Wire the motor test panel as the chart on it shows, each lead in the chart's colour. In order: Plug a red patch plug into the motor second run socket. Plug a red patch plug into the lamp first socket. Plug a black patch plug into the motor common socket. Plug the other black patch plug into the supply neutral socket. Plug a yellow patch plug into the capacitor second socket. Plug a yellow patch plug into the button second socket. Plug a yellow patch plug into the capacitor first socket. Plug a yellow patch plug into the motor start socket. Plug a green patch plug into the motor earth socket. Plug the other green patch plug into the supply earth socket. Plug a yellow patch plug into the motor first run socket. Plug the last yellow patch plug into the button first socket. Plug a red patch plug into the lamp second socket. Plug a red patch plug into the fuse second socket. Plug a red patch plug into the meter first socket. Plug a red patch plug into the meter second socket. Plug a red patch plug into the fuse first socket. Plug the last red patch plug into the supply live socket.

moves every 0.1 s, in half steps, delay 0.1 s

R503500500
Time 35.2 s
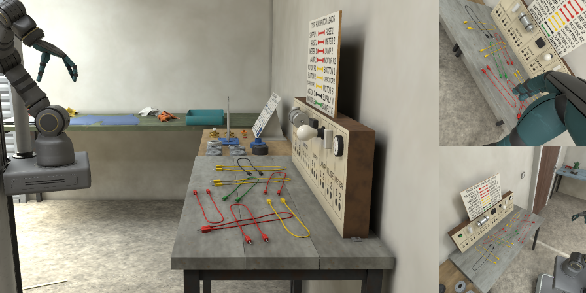C512 R377516585500600500595500530080t513490603i518589604m503590605e316501635

Re504496505
Re512492511
hold
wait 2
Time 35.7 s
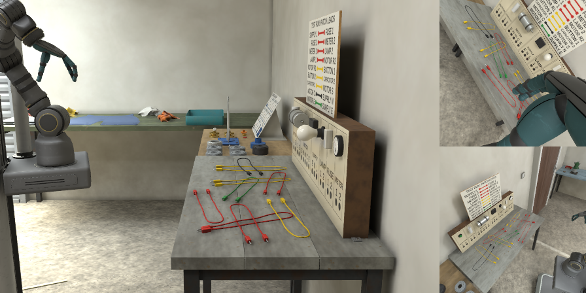C512 R377516585500600500595500530080t513490603i518589604m503590605e317500636

hold
hold
B501500499
B507499496
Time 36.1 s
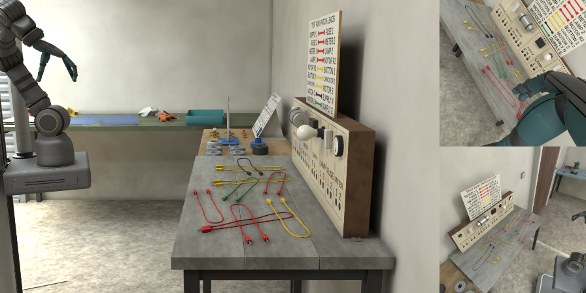C512 R377516585500600500595500530080t513490603i518589604m503590605e318500637

B517497490
B530494482
R509500502 B542492475
B552490469
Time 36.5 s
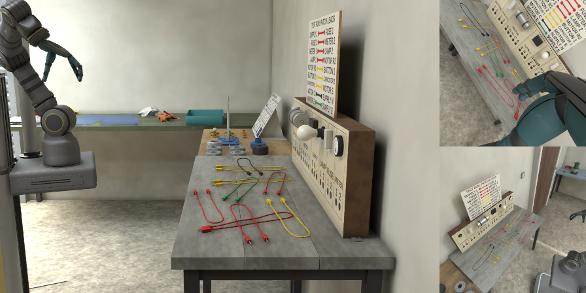C512 R385516585500600500596500526080t513490603i518589604m503590605e328500639

B560489464
B565487461
B569486459
B570486458
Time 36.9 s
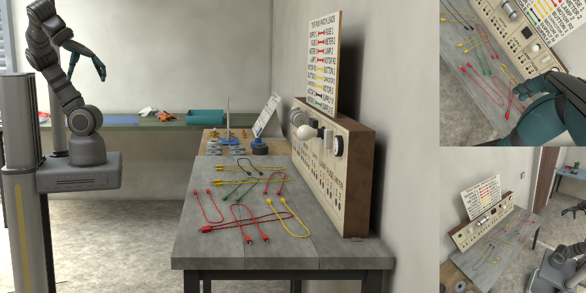C512 R405516583500600500599500516080t513490603i518589604m503590605e353500642

B569486458
B565487461
B559488464
B550490469
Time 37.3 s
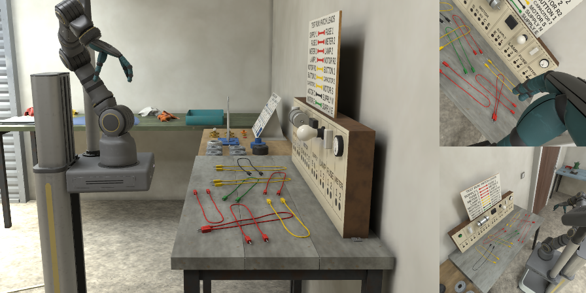C512 R425516578500600500600500505080t513490603i518589604m503590605e380500642

B540493475
B529495483
B518497490
hold
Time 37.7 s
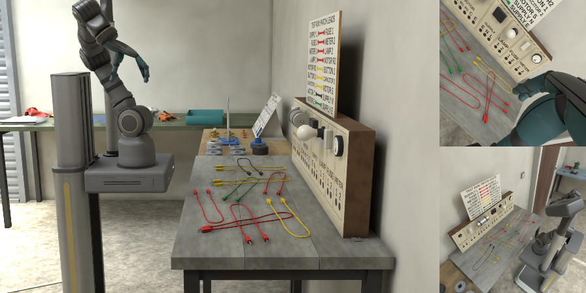C512 R434516574500600500600500500080t513490603i518589604m503590605e393500641

hold
hold
hold
hold
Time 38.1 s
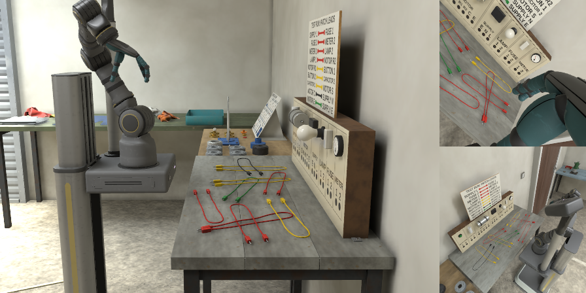C512 R434516574500600500600500500080t513490603i518589604m503590605e393500641

hold
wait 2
Ri499500500m500496500
Ri498500500m500476497
Ri496500500m501455480
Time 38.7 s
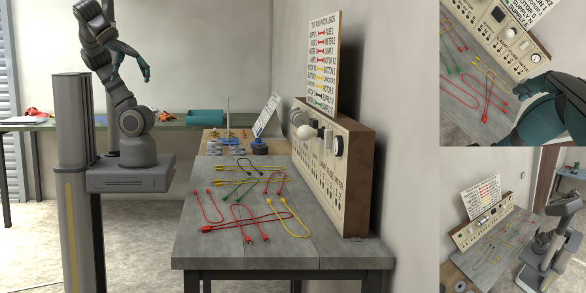C512 R434516574500600500600500500080t513490603i517589604m503586605e393500641

Ri496500500m501456466
Rm501474463
Rm500491477
Rm501498490
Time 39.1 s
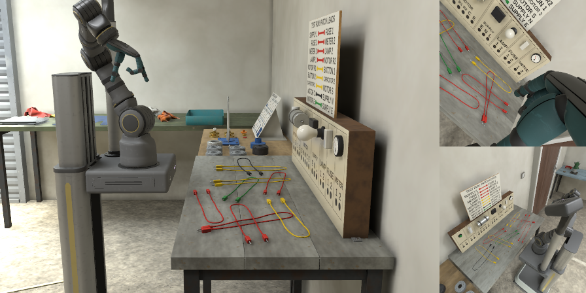C512 R434516574500600500600500500060t513490603i513588604m505537566e393500641

Rm501499496
hold
R511500498m500500499
R531504496501502498500
R568510493504504495500
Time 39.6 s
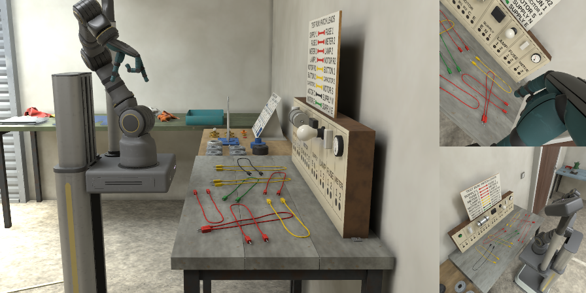C512 R434516574500600500600500499060t513489603i513588604m505537562e393500641

R612520491509506492500
R659530495511510488500e532484477
R704540505515512484500e543480470
R740548523517514478500
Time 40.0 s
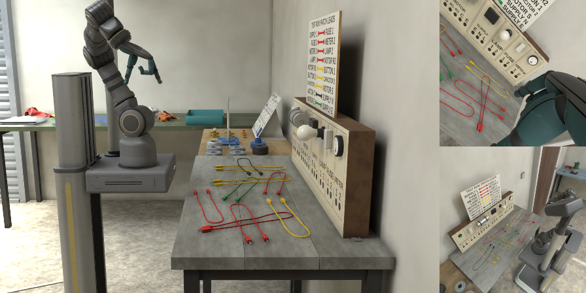C512 R450519573504600504600496496060t513489603i513588604m505537562e398498638

R769556545516512472500
R790560567514510465500
R797562588507508460500e595474484
R795566604495506456500e606478495
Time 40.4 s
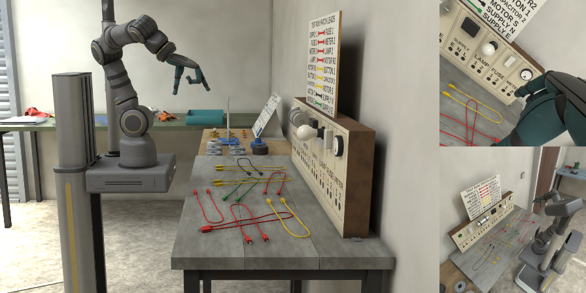C512 R489527579518598511598484490060t513489603i513588604m505537562e409494634

R780572613482506457500e616482505
R756588615470510463500e620490513
R722608611460516473500
R678634609453522490500
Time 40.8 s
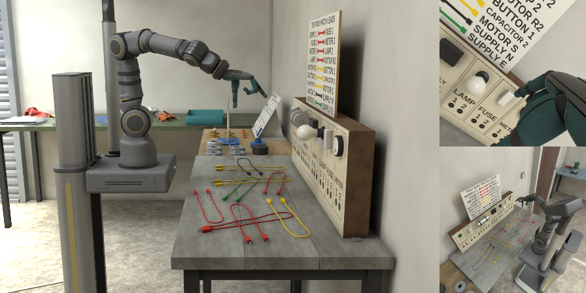C512 R532537595538593503592463490060t513489603i513588604m505537562e427492635

R633656612448526509500
R589672622448526526500e617522540
R550674637451524538500e611530546
R515670649455520546500e601536546
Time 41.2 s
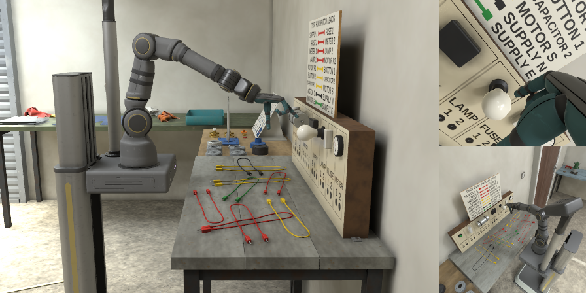C512 R553559611534591476592462489060t513489603i513588604m505537562e445494641

R485660654462516551500
R461644651467510550500
R448622639474506545500
R444598618478504539500
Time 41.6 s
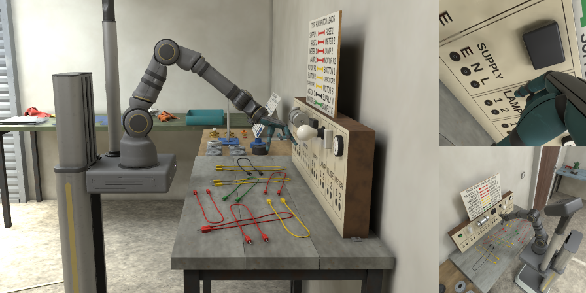C512 R551583633509589456598483486060t513489603i513588604m505537562e457500648

R447574590483504532500e537526530
R460548563489502524500
R475528534
hold
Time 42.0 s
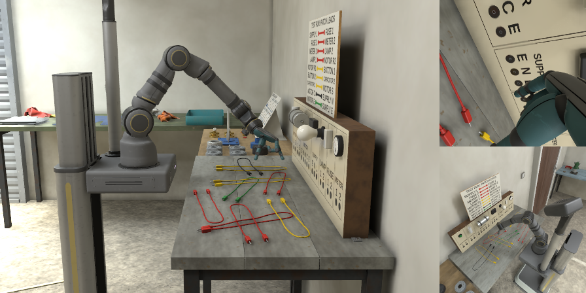C512 R543594646494585448599498486060t513489603i513588604m505537562e462504652

hold
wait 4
R501498498
hold
hold
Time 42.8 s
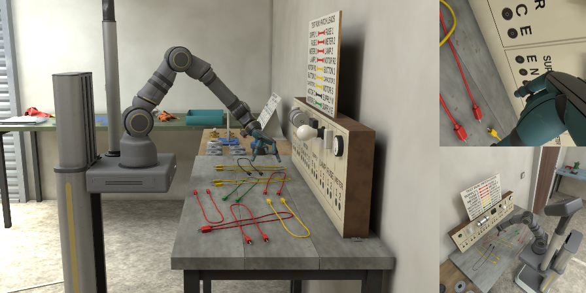C512 R542595648492585448599500486060t513489603i513588604m505537562e462504652

R501484496t500504501i500496501
R500478493t500510501i500490501
R498504486500502500500t500512501i500488500
R497544480t500513500i500491499
R498580473t500512500i500491499
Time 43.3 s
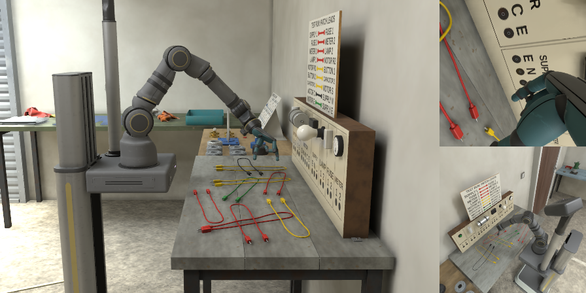C512 R542593647492585448599500485043t513500605i513575606m505537562e462503652

R497596470500502500500t500506500i500494500
R497590470500502500500t501522497i501477497m500500498
R495576474t500503500i500498500m500500501
R497550480t501514498i501488498m500500499
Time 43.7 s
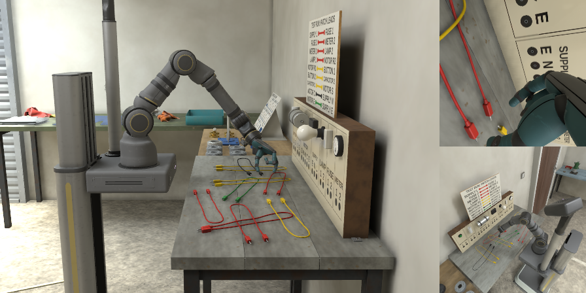C512 R541606643491585448599500484018t513517604i513559604m505537561e468509654

Rt499493501i499509501m500500501
R499510494
hold
Rt500496500
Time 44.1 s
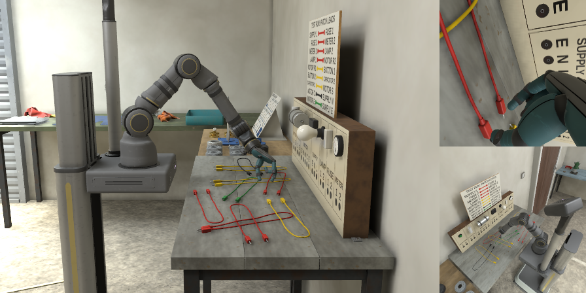C512 R541611641491585448599500484023t513515605i513564605m505537562e470510654

Ri500501500
R500500497t500505500i500497500
R499504492492500501500t500506500i500495500
R498512486483500502500i500495500
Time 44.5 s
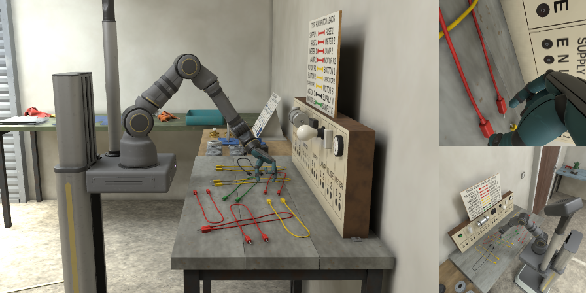C512 R541611641491584447599500484023t512515605i512565605m505537562e470510654

R499518482471500506500t500505500i500495500
R497524480464502505500t500504500i500495500
R496528482458502506500t500504499
R498532483458502506500t502519495i503481495m500500498
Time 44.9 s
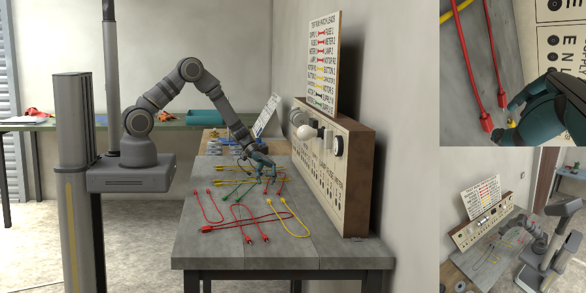C512 R540614638489575434599500483015t513520604i513559605m505537562e473515658

R496538485466500505500t500504499i500495499m500499500
R498540486476500505500t501514496i502486495m500500498
R498532489t499492502i498509502m500500501
hold
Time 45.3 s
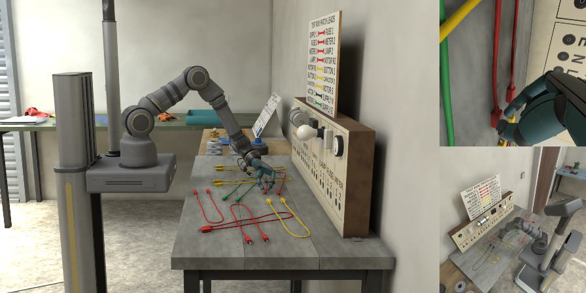C512 R540619635487564424599500483000t513531602i514548603m505536561e477522662

Rt500489503i498511503
hold
Rt500498500i500501500
Ri500499500
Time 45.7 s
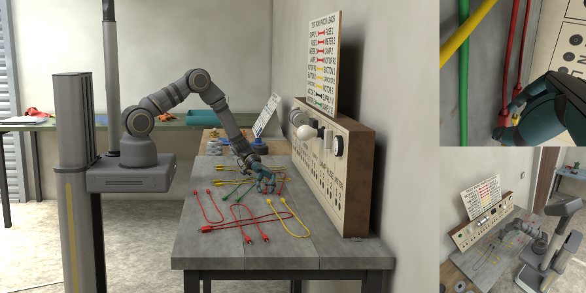C512 R540621635487563423599500483014t512521605i513558605m505536562e478524662

Rt500506500i500497500
Ri500495500
Ri500495500
Rt500505500i500494500
Rt500505500i501494500
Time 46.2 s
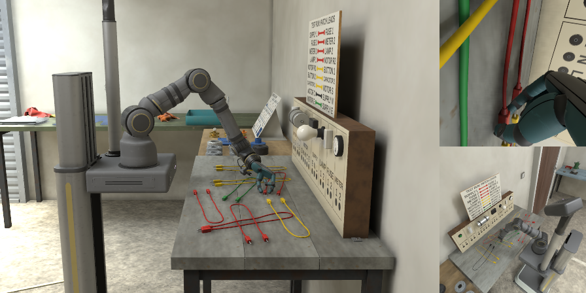C512 R540621635487563423599500483006t513526605i513553606m505536562e478523662

Rt500505500i501494500
Rt500501499i500498499
Rt501513495i502487495m500500499
Rt503524489i505477488m500500497
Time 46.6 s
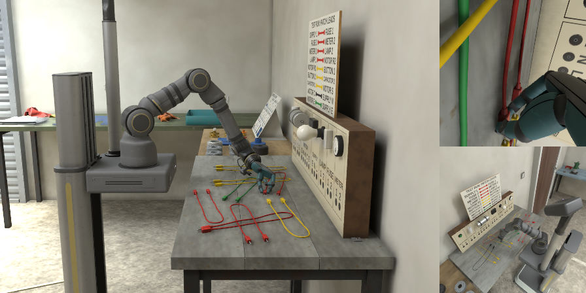C512 R540621635487563423599500483002t513528605i513550606m505536562e478523662

Rt504532484i506471483
Rt504530484m500500497
Rm500500497
hold
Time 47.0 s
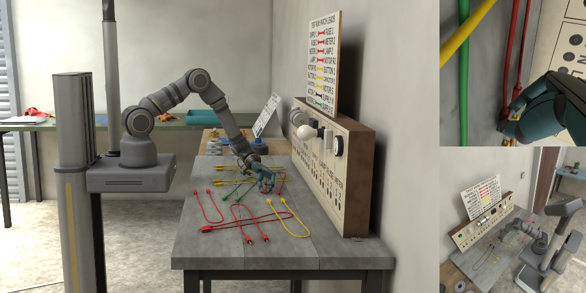C512 R540621635487563423599500483000t512530604i514548605m505537559e478523662

Rm500500497
hold
hold
Rm499497498
hold
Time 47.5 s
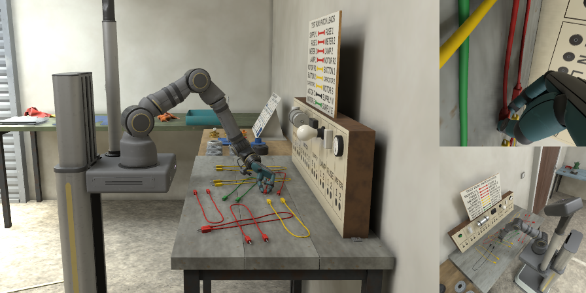C512 R540621635487563423599500483000t512531604i514548605m505536555e478523662

hold
hold
Rt505529485
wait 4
R502476504500496500500
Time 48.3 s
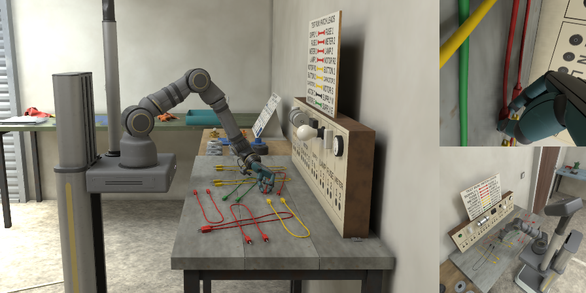C512 R540621635487563423599500483000t512531604i514548605m505534554e478523662

R506454512500490500500
R513432530500470500500
R520422547500450500500
R523426560500432500500
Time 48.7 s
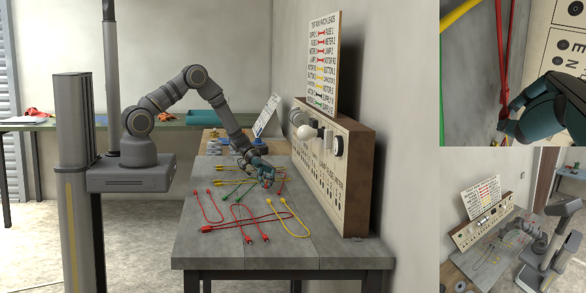C512 R541614637492563423600500490000t512531604i514548605m505534554e476520661

R525436566500420500500
R525448566500416500500
R525458564500414500500
R523464562502414501500
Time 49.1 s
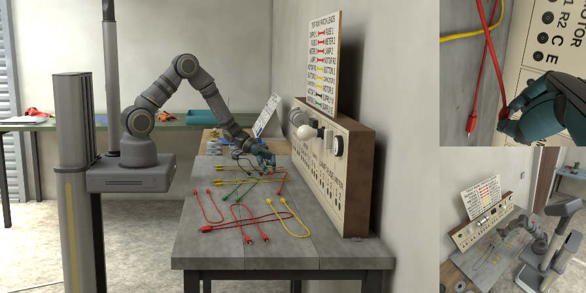C512 R547604648527563427594500534000t512531604i514548605m505534554e466509659

R523468560502414501500
R523470560502414501500
R527470558502414501500
R528472559500414500500
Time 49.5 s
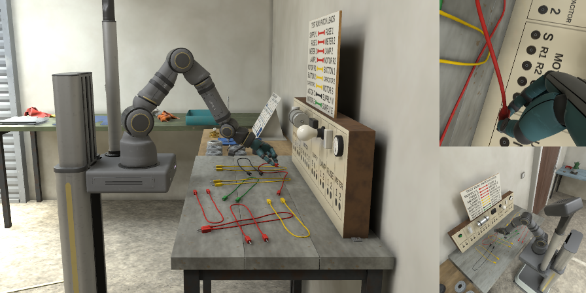C512 R551599658555563446570500571000t512531604i514548605m505534554e463504652

R533474560500412500500
R540480560500412500500
R546486559502414501500
R553496552502422501500e555562374
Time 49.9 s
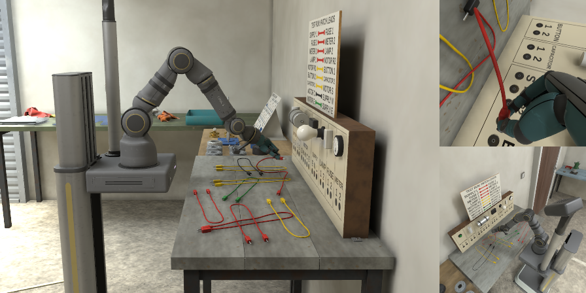C512 R557596669573564475533500594000t512531604i514548605m505534554e467506640

R560504543500432500500e562578381
R567510530501442498500e561582418
R570520520502458497500e558576466
R565532514501472498500
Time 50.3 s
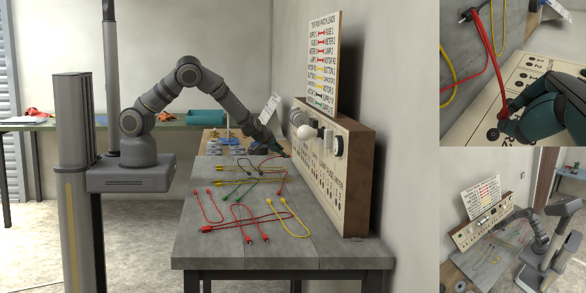C512 R566598676577564499501500600000t512531604i514548605m505534554e475516626

R551538508
R538532506
R523522502
hold
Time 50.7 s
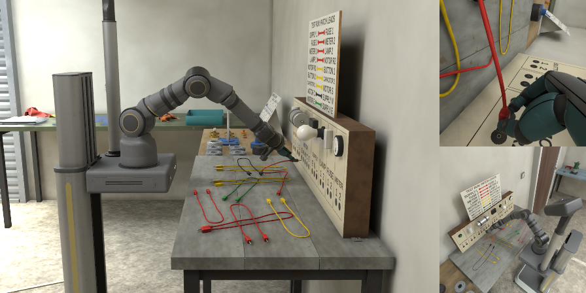C512 R573603677577564504495500600000t512531604i514548605m505534554e481524628

hold
hold
hold
R503498500500504497500
R507498500500508497500
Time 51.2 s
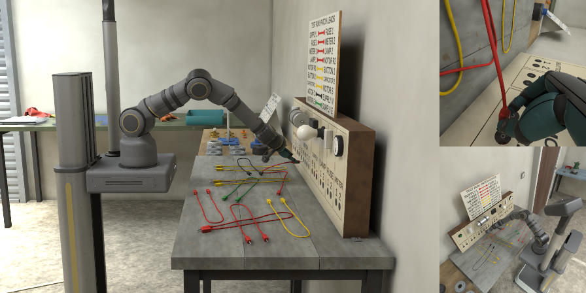C512 R574603677577564504494500600000t512531604i514548605m505534554e482525628

R510498500500510497500
R513498500
R516498499
R516498499
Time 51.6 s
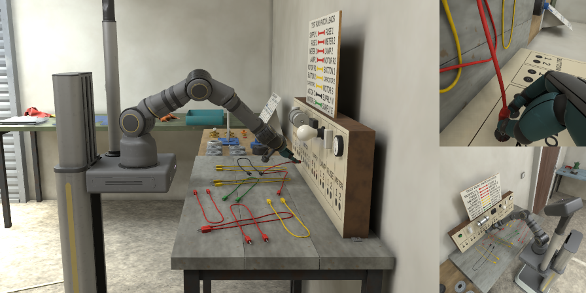C512 R575603677578563501499500600000t512531604i514548605m505534554e482525628

R520500497
R520500497
R524500495
R525500494
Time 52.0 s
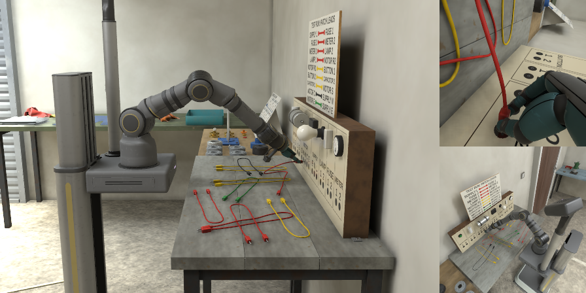C512 R577603677578563501499500600000t513531604i514548605m505534554e483527630

R525500494
R526500492
R524502491
hold
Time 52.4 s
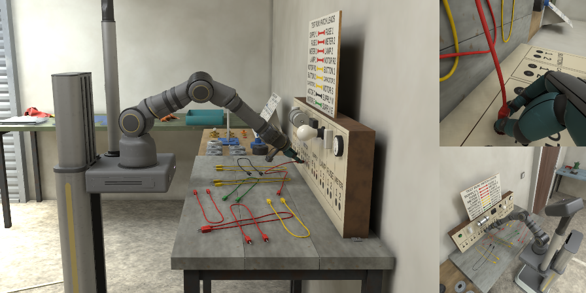C512 R579603677578563501498500600000t515530604i514548605m505534554e484528631

hold
hold
hold
R505500496
R497500498
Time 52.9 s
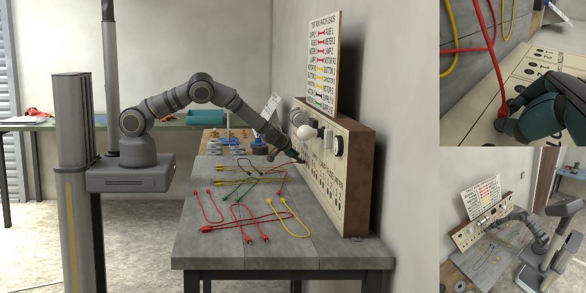C512 R580603677578563501498500600000t516531604i514548605m505534554e484528631

R496500499
hold
hold
hold
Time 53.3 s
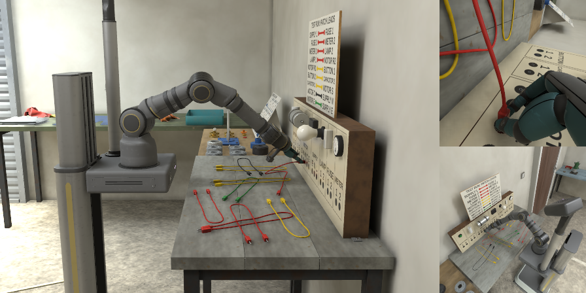C512 R579603677578563501499500600000t515531604i514548605m505534554e484527630

hold
Rt502523490i504478489
Rt500508497i501492497
Rt500499500i500501500
Rt500499500i500501500
Rt500498500i500501500
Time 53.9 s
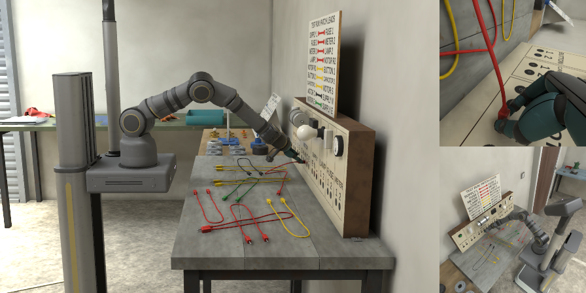C512 R579603677578563501499500600001t514529604i513551605m505534554e483527630

Rt500498500i500501500
Rt500494500i500505500m500500501
Rt500489500i500513500m501501503
Rt499485500i500516500m500502506
Ri500511500m500502506
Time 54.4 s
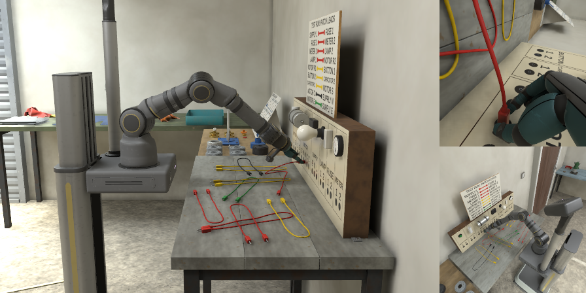C512 R579603677578563501499500600014t514520604i513560605m505534556e483527630

Rt499493500i499505500
Rm500501503
hold
hold
